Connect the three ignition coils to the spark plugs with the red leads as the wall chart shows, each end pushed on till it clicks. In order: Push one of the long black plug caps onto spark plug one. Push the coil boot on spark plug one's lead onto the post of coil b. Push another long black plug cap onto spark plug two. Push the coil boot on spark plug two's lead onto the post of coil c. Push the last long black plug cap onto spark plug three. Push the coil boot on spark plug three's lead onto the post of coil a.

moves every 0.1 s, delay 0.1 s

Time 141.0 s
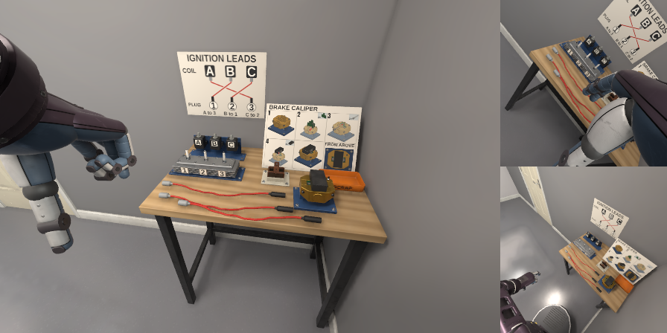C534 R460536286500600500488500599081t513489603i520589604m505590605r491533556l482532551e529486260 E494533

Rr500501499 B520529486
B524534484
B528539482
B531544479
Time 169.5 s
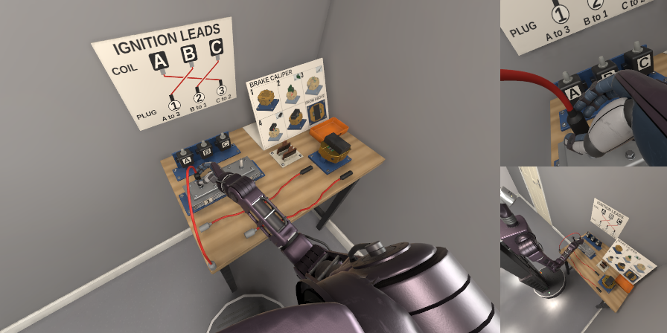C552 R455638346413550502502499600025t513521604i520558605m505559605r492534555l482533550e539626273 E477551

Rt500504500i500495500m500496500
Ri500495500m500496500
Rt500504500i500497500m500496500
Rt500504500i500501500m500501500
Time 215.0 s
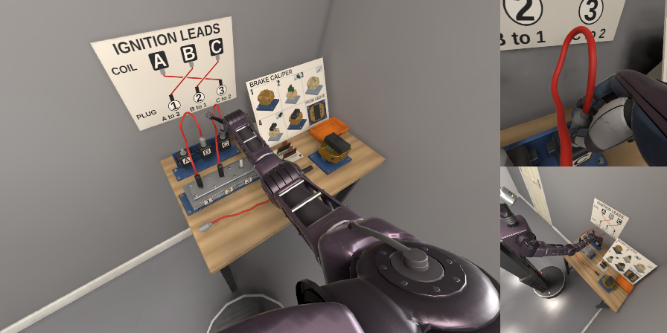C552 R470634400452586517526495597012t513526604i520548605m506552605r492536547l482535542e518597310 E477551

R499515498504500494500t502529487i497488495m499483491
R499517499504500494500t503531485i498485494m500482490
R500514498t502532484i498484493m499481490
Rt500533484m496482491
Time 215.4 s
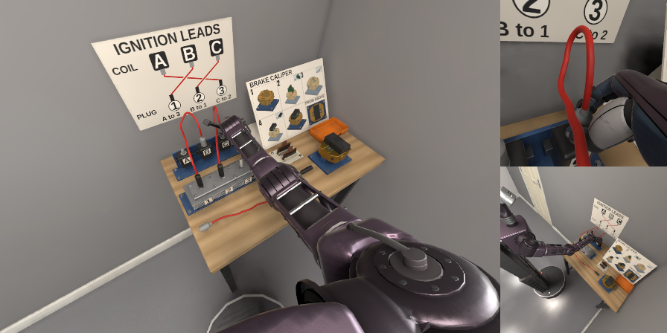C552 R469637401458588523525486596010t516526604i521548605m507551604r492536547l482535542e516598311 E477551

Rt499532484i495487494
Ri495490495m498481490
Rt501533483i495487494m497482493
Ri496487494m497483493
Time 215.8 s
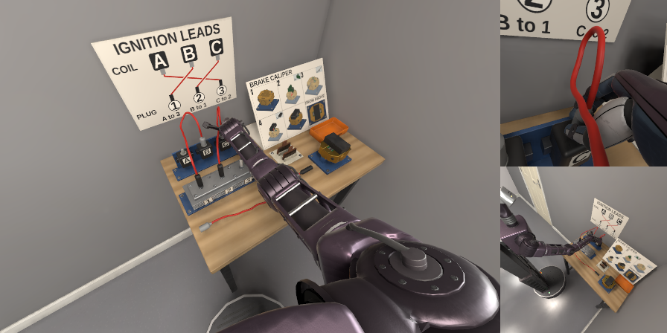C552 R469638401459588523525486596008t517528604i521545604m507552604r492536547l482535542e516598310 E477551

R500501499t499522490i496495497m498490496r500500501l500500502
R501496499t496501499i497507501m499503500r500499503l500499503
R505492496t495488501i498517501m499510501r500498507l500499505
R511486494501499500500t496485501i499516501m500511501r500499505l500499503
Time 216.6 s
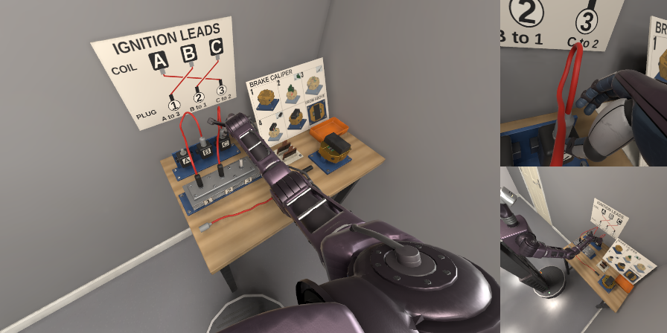C552 R476628397458588522517484597040t512513604i520566605m505565605r492534554l481534547e531603308 E477551

R540466486505483496500l500500501
R542472486504484495500t500501500r500500501l501499502
R544480485503485493500
R544487485502486492500
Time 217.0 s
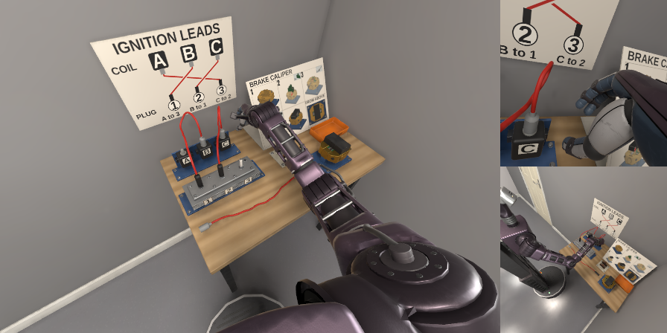C552 R492617392458589519495477597036t513515604i520564605m505564605r492534555l482533549e550602307 E477551

R544495485502488490500
R544501486502490489500
R544508485501491488500
R544515485501491487500
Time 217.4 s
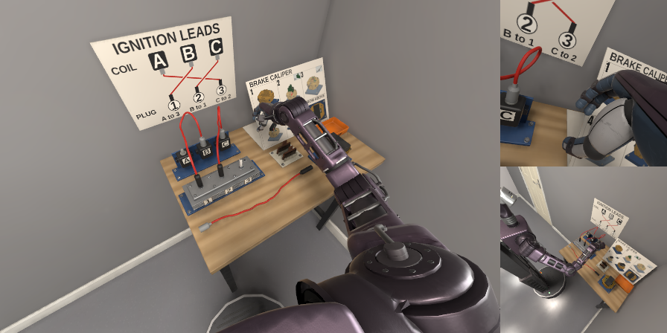C552 R509616387468593516477476594036t513515604i520564605m505564605r492534556l482533550e567598303 E477551

R544522484501491485500
R543528484501492484500
R541533484500493483500
R539536485500494482500
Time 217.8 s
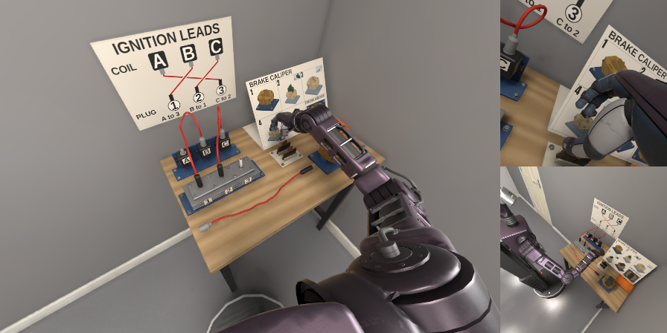C552 R527625382485598515463480591036t513515604i520564605m505564605r492534556l482533550e579595297 E477551

R536539486501494481500
R532539487501495480500
R527539489501495480500
R524537490501496480500
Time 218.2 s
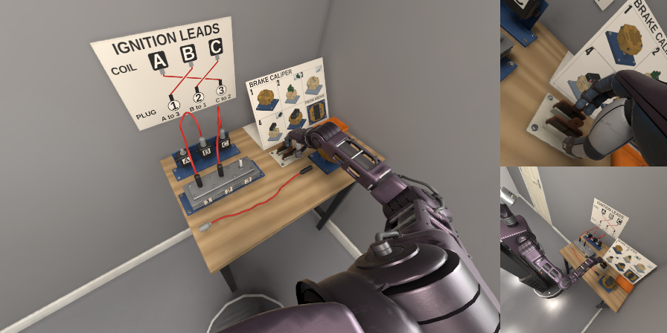C552 R541640377509598516452490587036t513515604i520564605m505564605r492534556l482533550e584595292 E477551

R521536491501496481500
R517534492501497482500
R513530494500498486500
R509522497500499491500
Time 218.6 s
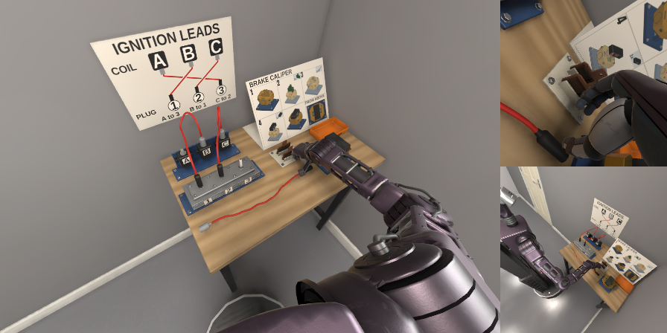C552 R550654374532593519447501585036t513515604i520564605m505564605r492534556l482533550e582598290 E477551

R505512498
hold
R499500499
hold
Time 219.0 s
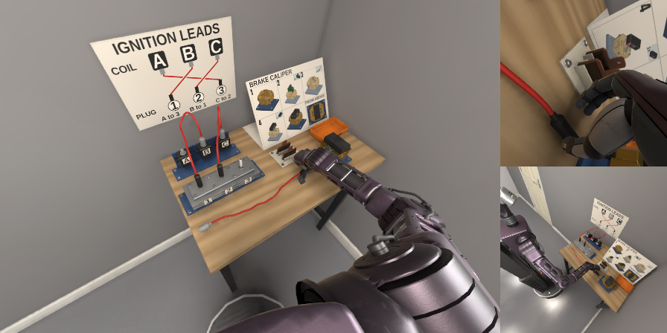C552 R553658374537591519446504584036t513515604i520564605m505564605r492534556l482533550e581599290 E477551

Ri500499500m500499500
R501504500t500504500i500495500m500495500
R503511501499498501500
R504516501t500504500i500495500m500495500
R504517501t500504500i500495500m500495500
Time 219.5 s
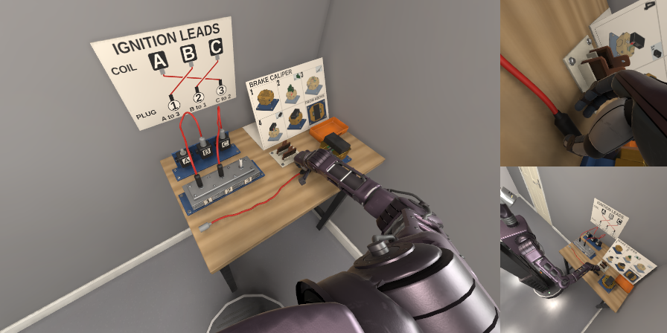C552 R554662374535592518445505583028t513518604i520559605m505559605r492534556l482533550e580600291 E477551

R502514500i500496500m500495500
R501508500t500504500i500495500m500495500
Rt500504500i500495500m500495500
Rt500504500i500496500m500495500
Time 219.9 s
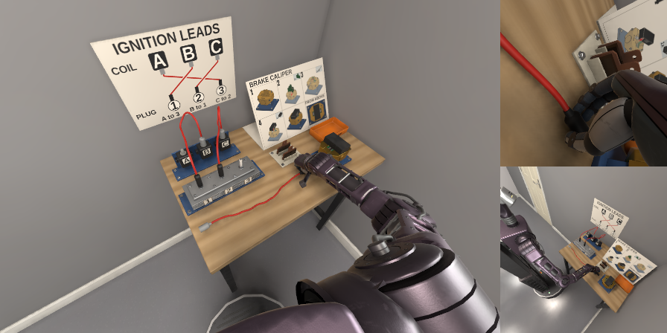C552 R554665375535592519445504583018t513523604i520554605m505553605r492534556l482533550e579601291 E477551

Rt500504500i500495500m500495500
R500501499499500500500t500499500i500495500m500500499
Rt500504499i500498499m500498499
Rt501513496i499495498m500494497r500500498l500500499
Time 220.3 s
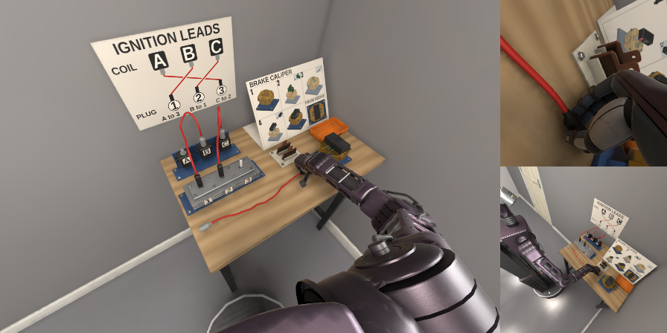C552 R554665375535592519445504583016t513523605i520551606m505551605r492534556l482533550e579601291 E477551

R501500498t502521493i498492496m500491496l500500498
R501491498500500500500t502521493i498491497m499490496r500500497l501500498
R502479500500499502500l501500498
R506465504500498507500t501513496i499494498m499493497r500500498l501501498
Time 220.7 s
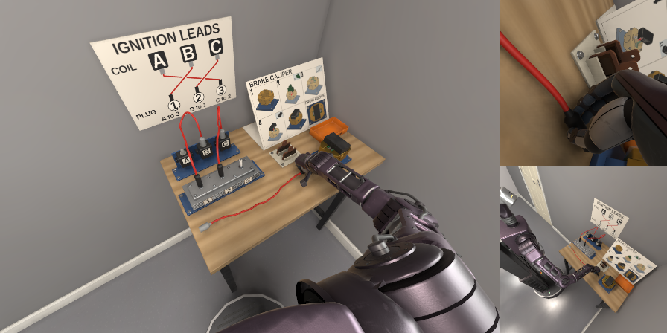C552 R555662375534592518444504583011t513526604i519551605m505550605r492534553l483533548e581599291 E477551

R511457508500496512500t501512496r500500498l500500498
R514453510499494517500t501513496i499492497r500500498l500500498
R513454511499494520500t501516495i499491497m500492497r500500498l500500498
R512454511499494521500t501518494m500491496r500500498
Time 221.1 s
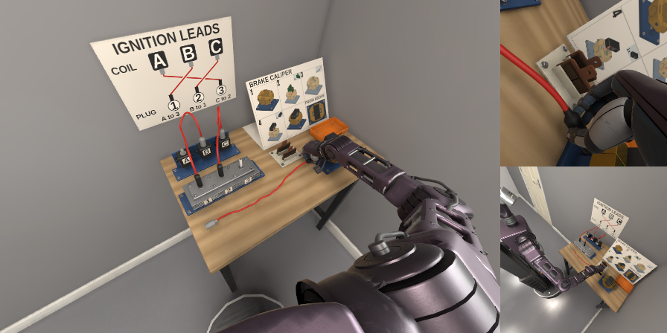C552 R559646378514597519439494579012t513526604i519551605m505550605r492534551l482533545e590587292 E477551

R509455511499494521500t501519493i499490497r500500498l500501498
R506455511498494521500r500501498
R502457510497494521500
R498460509496494521500
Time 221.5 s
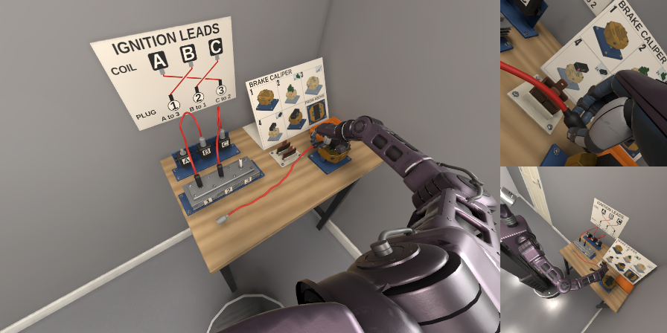C552 R561629383486598516437479575011t513526604i520551605m505550605r492534548l482534543e590582295 E477551

R494463507496494521500
R489468505495495519500r499501499l500501500
R485472504494496518500
R481476502493497517500t501515495i499492497m499492497
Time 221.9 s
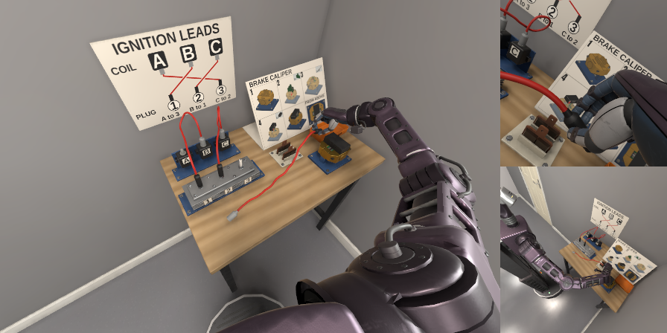C552 R557616385460591508439467572011t513526604i520551605m505550605r491535548l482535543e585582300 E477551

R478480500492498516500t501512496i499493497m499493497r500501499
R474484498491498515500
R469488497490498514500
R463492495489499514500i499494498
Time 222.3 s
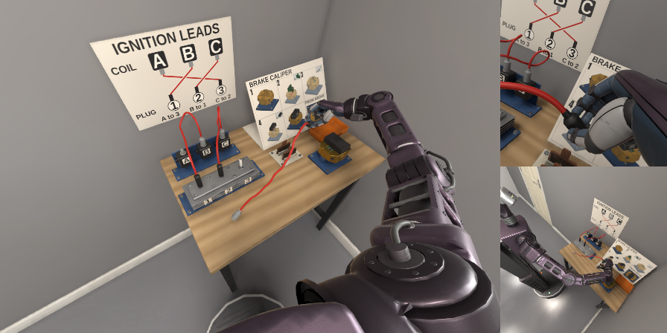C552 R547610385442582496444464575012t512525604i520550605m505550605r491536547l482535543e580583305 E477551

R457496493487500514500e491508502
R450502489485501513500
R445507487484501512500
R442513485483502511500m500494497
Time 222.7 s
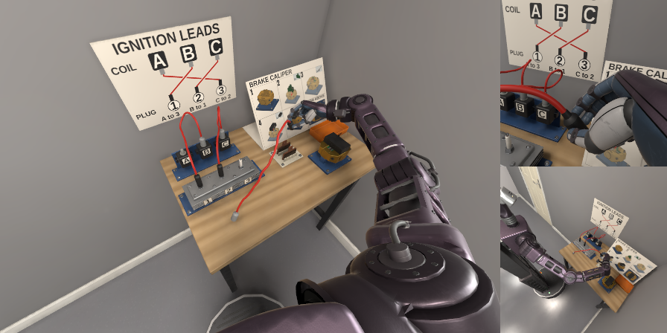C552 R528610381429568482450470581012t512526604i520551605m505550605r491536547l482535543e577587305 E477551

R441516485483504510500t502515496i499493498m500493497
R442521484483505508500t501513496i499494498m500494497
R445523484483506506500t502514495m500493497
R447526483483506505500t502516495i498492497m500492497e485515497
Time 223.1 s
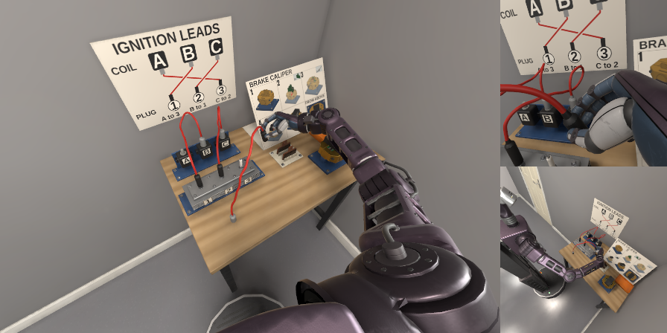C552 R506617374421555472457485589012t512526604i520551605m505550605r491536547l482535543e571595303 E477551

R452526484484506505500t503518494i498491497m500491496
R464524488488504503500t503519494m500490496
R476520491492503502500t503520493i498490496
R489511496t503517494i499491497
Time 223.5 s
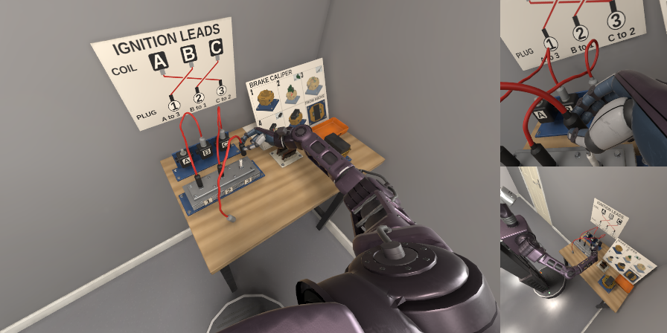C552 R491626370417546468463499593011t512526604i520550605m506550605r491536547l482535543e565600303 E477551

R496504497t502513496i499493497m499492496
Rm499492497
hold
Ri499493498
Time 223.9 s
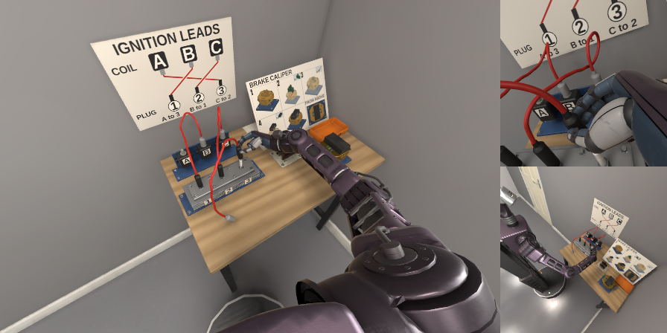C552 R490627369417545468464500593011t512526604i520550605m505549605r491536547l482535543e565601302 E477551

hold
hold
hold
R501502501499500503500
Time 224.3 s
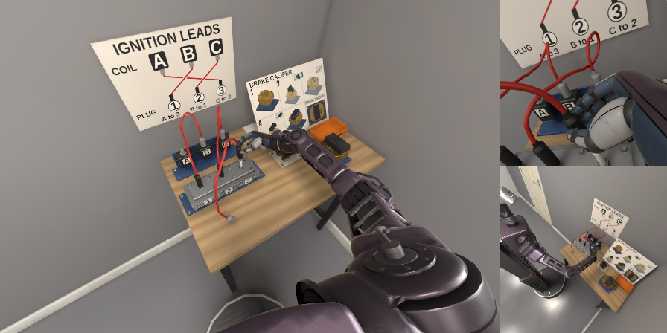C552 R490627369417545468464500593012t512526604i520550605m505549605r491536547l482535543e565601302 E477551

R503504502497500505500
R502507502497500505500
R501508500
R500510499t503514495
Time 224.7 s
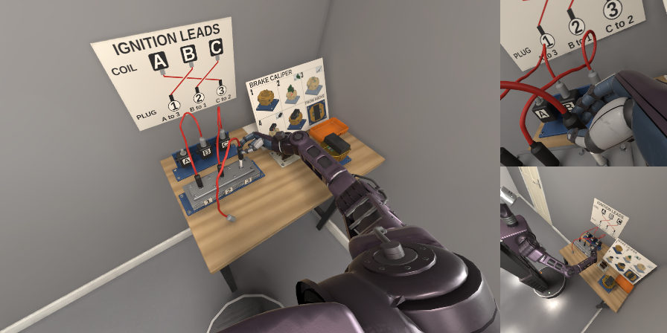C552 R491630370415540466464501593012t512525604i520550605m505550605r491536547l482535543e562603302 E477551

R501509499
R500506499
hold
hold
